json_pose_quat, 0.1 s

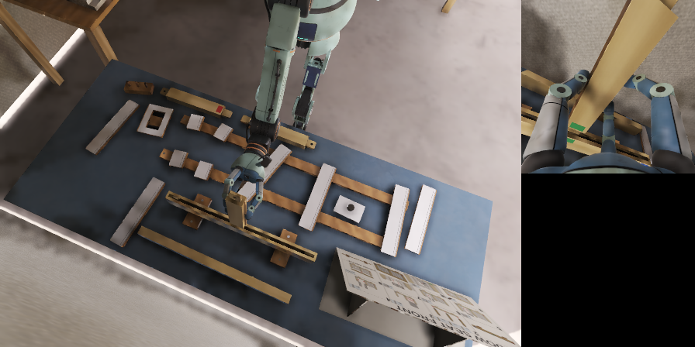R 800 87 223, 100 7 0, 7 -100 1, 52, tips 0 -40 154, 26 17 147, -26 17 147. Base. Camera 1004 220 1026, -36 -12 -92, -39 92 3
{"arm": {"position": [0.800, 0.087, 0.223], "rotation": [0.023, -0.707, -0.028, -0.706], "gripper": 0.052, "thumb": [0.000, -0.040, 0.154], "index": [0.026, 0.017, 0.147], "middle": [-0.026, 0.017, 0.147]}, "base": [0.000, 0.000, 0.000]}

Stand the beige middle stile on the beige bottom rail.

{"arm": {"position": [0.799, 0.088, 0.212], "rotation": [0.027, -0.707, -0.032, -0.706], "gripper": 0.037, "thumb": [0.000, -0.028, 0.153], "index": [0.025, 0.011, 0.146], "middle": [-0.025, 0.011, 0.146]}}
